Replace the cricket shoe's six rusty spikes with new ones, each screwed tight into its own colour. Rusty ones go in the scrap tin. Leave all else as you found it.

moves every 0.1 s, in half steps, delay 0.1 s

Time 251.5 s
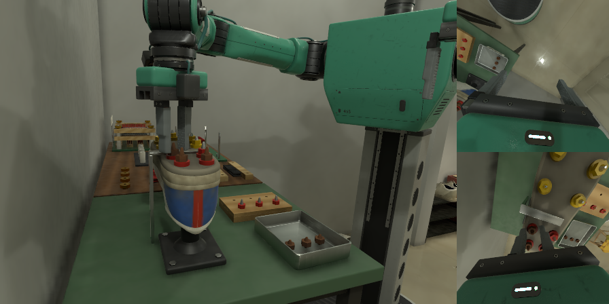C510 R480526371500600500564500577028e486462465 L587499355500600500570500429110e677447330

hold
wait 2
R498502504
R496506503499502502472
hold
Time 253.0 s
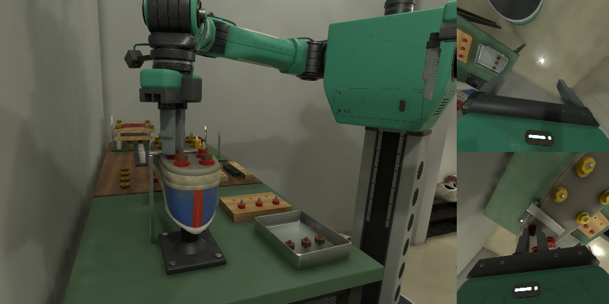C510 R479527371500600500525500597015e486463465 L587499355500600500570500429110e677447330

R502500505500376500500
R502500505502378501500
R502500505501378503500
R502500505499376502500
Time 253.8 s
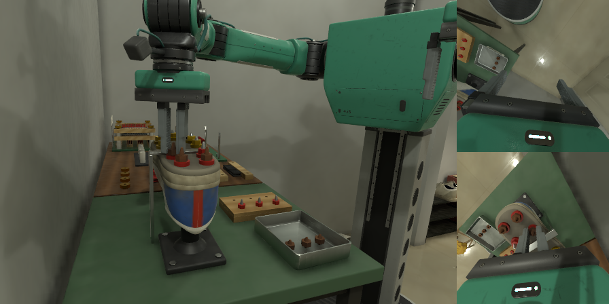C510 R479527371500600500400500503015e485465465 L587499355500600500570500429110e677447330

R499500506502378501500
R499500506502378501500
R499500506501378503500
R499500506499378502500
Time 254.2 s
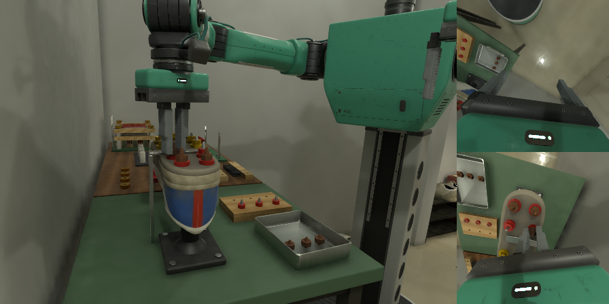C510 R479527371500600500436500424015e485466465 L587499355500600500570500429110e677447330

R499500506502378501500
R497500505501378503500
R497500505499376502500
R497500505499376502500
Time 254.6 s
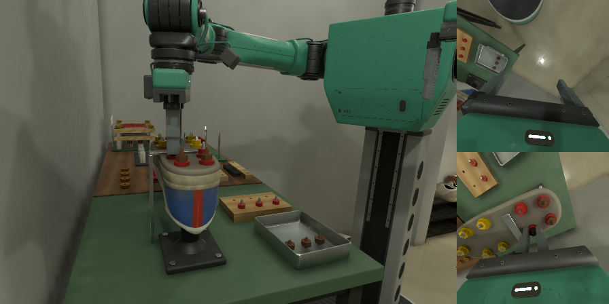C510 R480527371500600500519500402015e485467465 L587499355500600500570500429110e677447330

R497500505501382503500
R498500504501404503500
R498500504499432502510
R498500504500464500500
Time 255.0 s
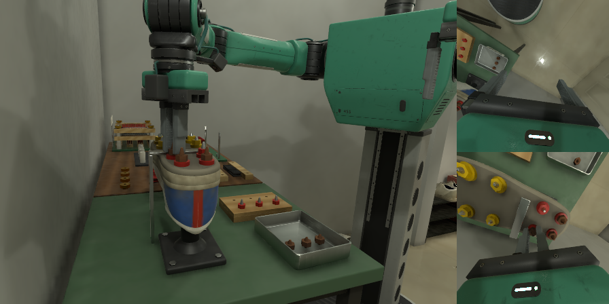C510 R479527371500600500583500444015e485468465 L587499355500600500570500429110e677447330

R498500504500488500500
hold
hold
hold
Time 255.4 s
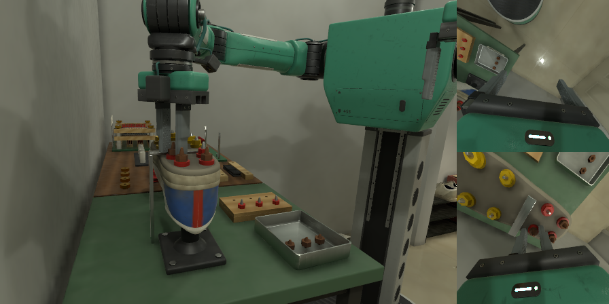C510 R479527371500600500588500453025e485468465 L587499355500600500570500429110e677447330

R501498503500550500500
R501498503500600500500e504496491
R501498503500620500500
R501498503498620499500
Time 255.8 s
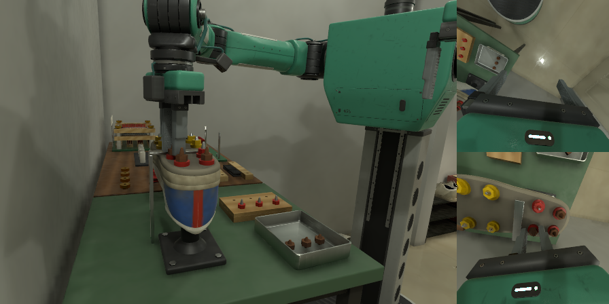C510 R479527371500600500557500418025e485468465 L587499355500600500570500429110e677447330

R500498504498622499500
R500498504498622499500
R501498503498622499500
R501498503498622499500e503494493
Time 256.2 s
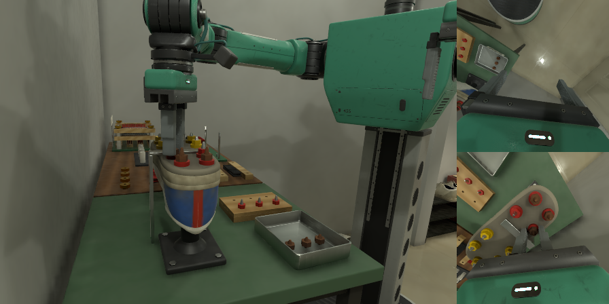C510 R479527371500600500472500404025e485467466 L587499355500600500570500429110e677447330

R501498503499622497500
R501496503499620497500
R501498503500620500500
R501498503500622500500
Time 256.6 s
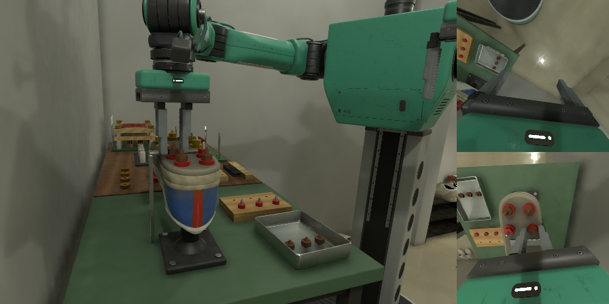C510 R479527371500600500407500462025e485466465 L587499355500600500570500429110e677447330

R501498503498622499500
R500498504498622499500
R500498504501622498500
R501498503501620498500e507490490
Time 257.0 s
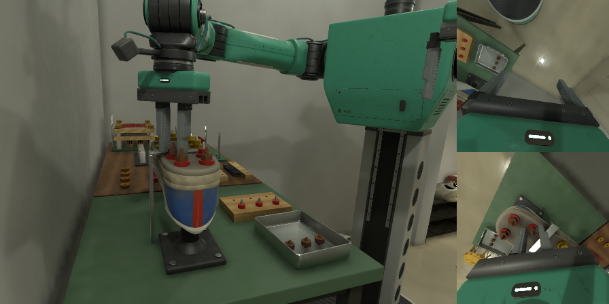C510 R479527371500600500413500549025e485465466 L587499355500600500570500429110e677447330

R501498503500620500500
R501496503498620499500
R501498503498622499500
R498500504500622500500
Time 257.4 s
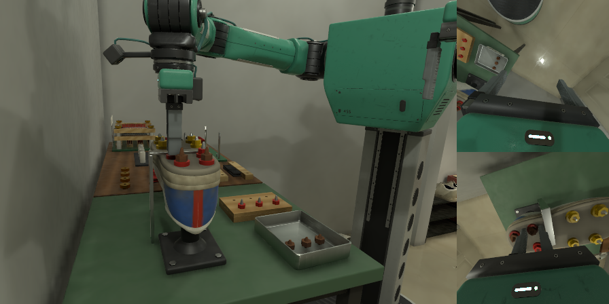C510 R479527371500600500484500599025e485463465 L587499355500600500570500429110e677447330

R501498503500622500500
R501498503498618499500
R501498503498604499500
R500498504501584498500
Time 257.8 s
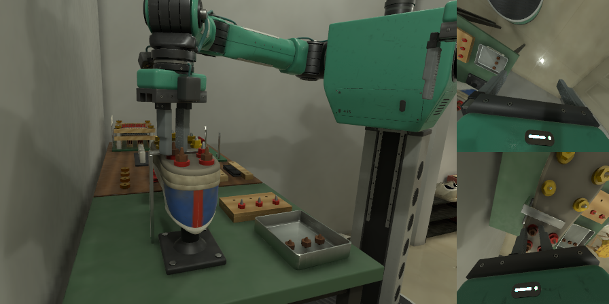C510 R479527371500600500565501576025e486462465 L587499355500600500570500429110e677447330

R501498503501550498500
R501498503500518500475
hold
hold
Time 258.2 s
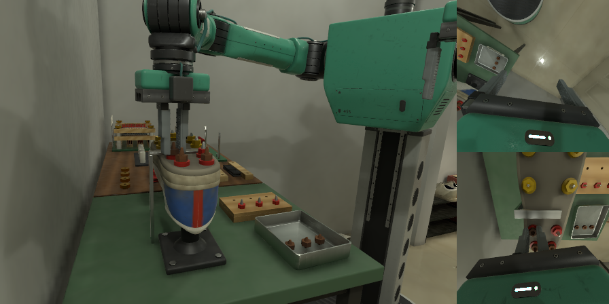C510 R479527371500600500585500552015e486462465 L587499355500600500570500429110e677447330

hold
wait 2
R501496503500450500500
R501496503500400500500
R501496503499382502500
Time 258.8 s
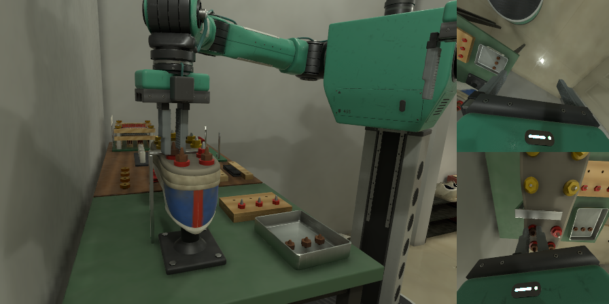C510 R479527371500600500577500564015e486462465 L587499355500600500570500429110e677447330

R500496504499380502500
R502496505501380503500
R502496505501380503500
R502496505500378500500
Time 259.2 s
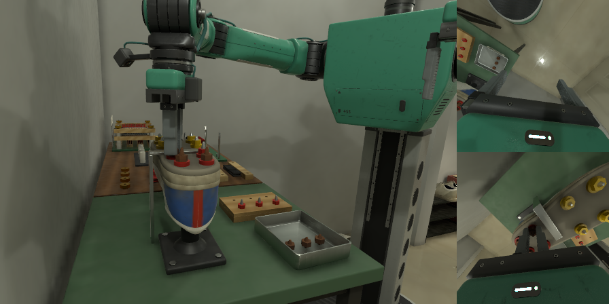C510 R479527371500600500500500600015e485464465 L587499355500600500570500429110e677447330

R502498505500378500500
R502498505502378501500
R502498505501378503500
R501498507502378501500e503504493
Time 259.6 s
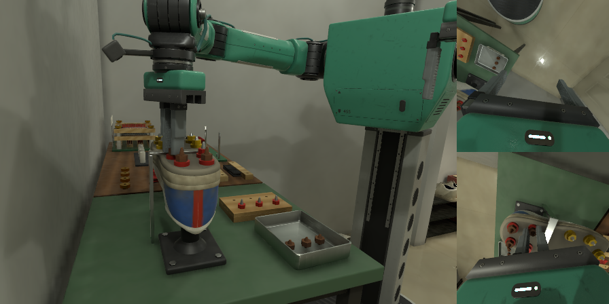C510 R479527371500600500421500562015e485465465 L587499355500600500570500429110e677447330

R501498507502380501500
R501498507502380501500
R499498506500380500500
R499498506500380500500
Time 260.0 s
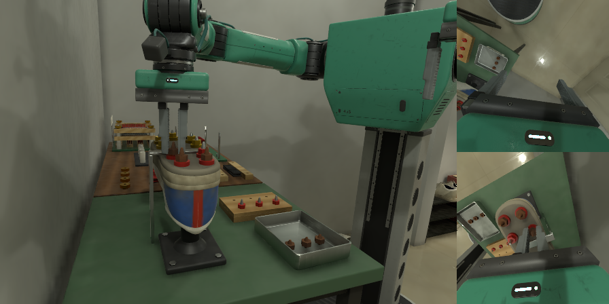C510 R479527371500600500403500477015e485466465 L587499355500600500570500429110e677447330

R499498506501378503500
R499498506501378503500
R499498506499378502500
R499498506500380500500
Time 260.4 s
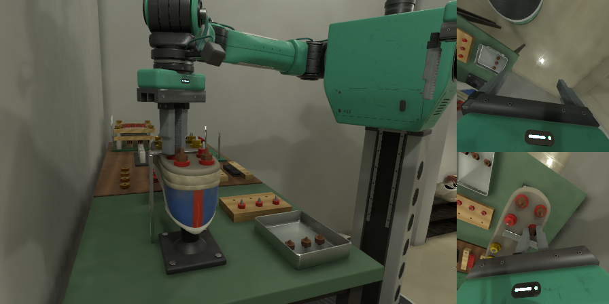C510 R479527371500600500457500410015e485467465 L587499355500600500570500429110e677447330

R499498506501380503500
R497498505501378503500
R497498505502380501500
R498498504499396502500e503500495
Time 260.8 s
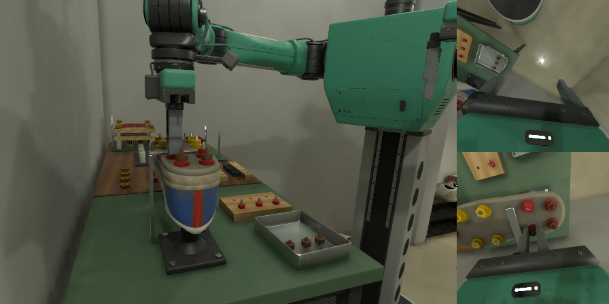C510 R479527371500600500544500410015e485468465 L587499355500600500570500429110e677447330

R498498504499418502510
R498498504499450502500
hold
hold
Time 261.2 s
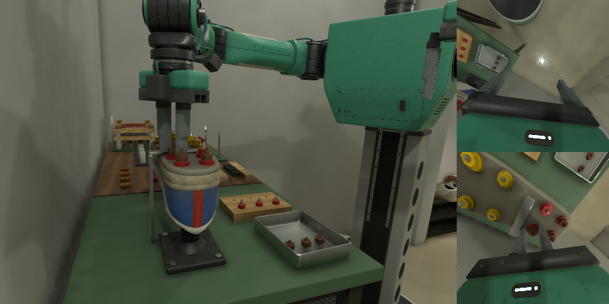C510 R479527371500600500587500451025e485468466 L587499355500600500570500429110e677447330

hold
hold
R501498503500550500500
R501498503501600498500
R500498504501620498500
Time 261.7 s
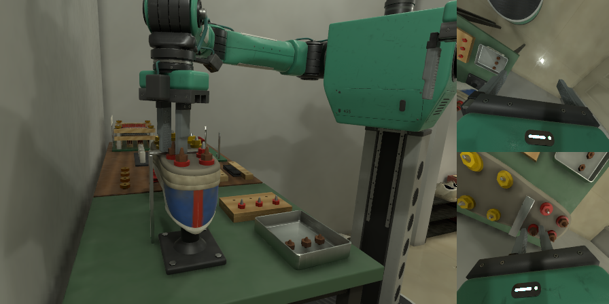C510 R479527371500600500581500441025e485468465 L587499355500600500570500429110e677447330

R500498504498622499500
R501498503498620499500
R501496503498620499500
R501496503500622500500e505490494
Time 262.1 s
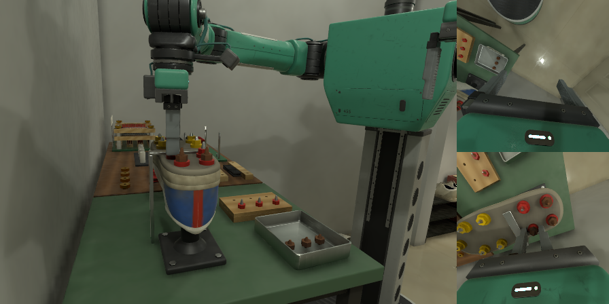C510 R479527371500600500504500400025e485468465 L587499355500600500570500429110e677447330

R501498503500622500500
R501498503498620499500
R501500503498620499500
R500498504498622499500
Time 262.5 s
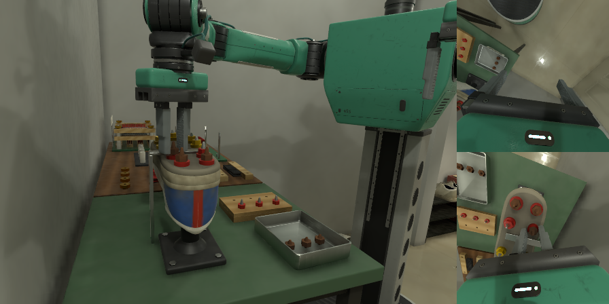C510 R479527371499600500425500434025e485466465 L587499355500600500570500429110e677447330

R501498503498622499500
R501498503498620499500
R501498503499620497500
R500498504499622497500
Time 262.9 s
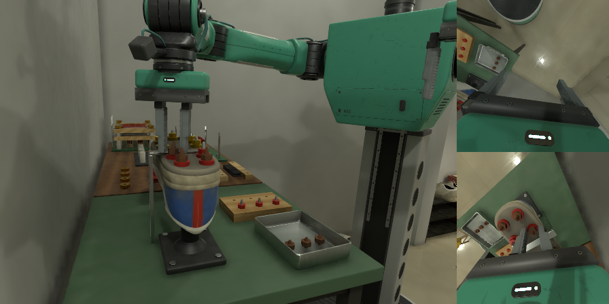C510 R479527371500600500402500518025e485465465 L587499355500600500570500429110e677447330

R500498504500622500500
R501498503500620500500
R501498503500620500500e506488492
R501498503498622499500
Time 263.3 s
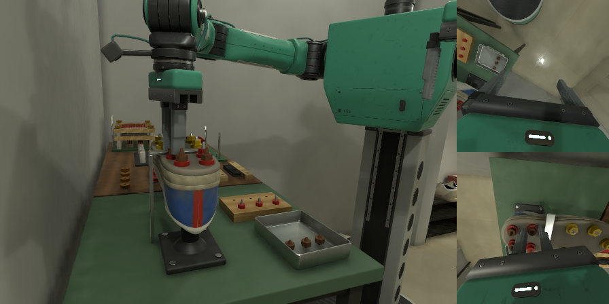C510 R479527371500600500452500588025e485465465 L587499355500600500570500429110e677447330

R501496503498622499500
R500498504501620498500
R499498502501618498500
R501498503498604499500
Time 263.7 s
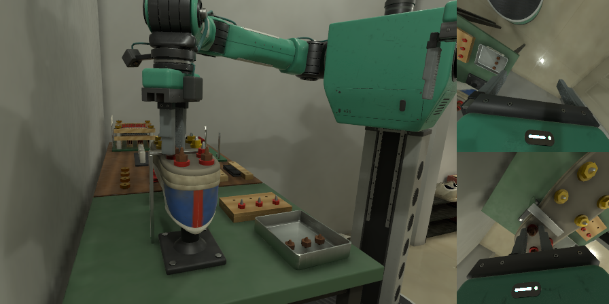C510 R479527371500600500539500592025e486462465 L587499355500600500570500429110e677447330

R501498503498586499500
R501498503500550500500
R501498503500518500475
hold
